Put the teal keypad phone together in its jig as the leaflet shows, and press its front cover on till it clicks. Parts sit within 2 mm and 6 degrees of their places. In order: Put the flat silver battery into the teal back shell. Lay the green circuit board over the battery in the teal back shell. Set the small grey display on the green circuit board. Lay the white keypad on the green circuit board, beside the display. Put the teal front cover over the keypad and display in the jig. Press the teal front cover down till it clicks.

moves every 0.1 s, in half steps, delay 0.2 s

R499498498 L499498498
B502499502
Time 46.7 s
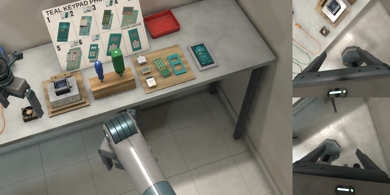C556 R474752351500600500595500467128e508708277 L376759415500600500595500468128e310711366

B507495507
B514490513
B522485520
B529481526
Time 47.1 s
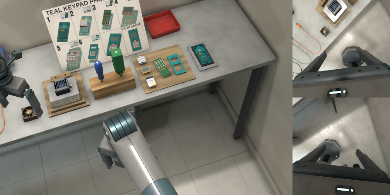C556 R474752355500600500595500469128e511708282 L376759417500600500595500470128e311711367

B535477532
B540474538
B545471543
B550468546
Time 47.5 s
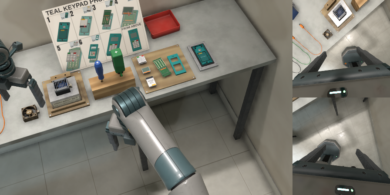C556 R479752375500600500598500479128e522709306 L375759428500600500598500479128e315711371

B554466549
L500500500 B556465551
B557464553
B558464554
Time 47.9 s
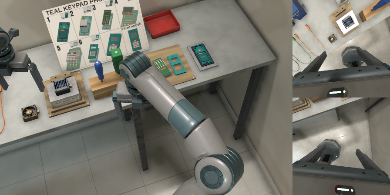C556 R482753407500600500600500493128e535708345 L371759443500600500600500494128e320711378

B558464554
B557465552
B554466550
B551467547
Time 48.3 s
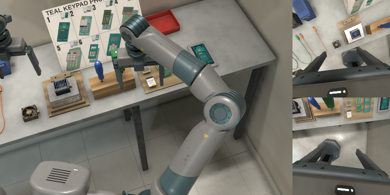C556 R479753442500600500599500510128e542708389 L364759459500600500599500510128e324711386

B547469544
B543473540
B537476535
B531480529
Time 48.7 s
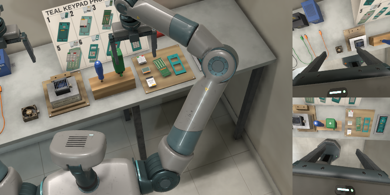C556 R473753470500600500597500524128e542708426 L357759471500600500597500524128e327711393

L498498494 B525484523
B518488517
B510492510
hold
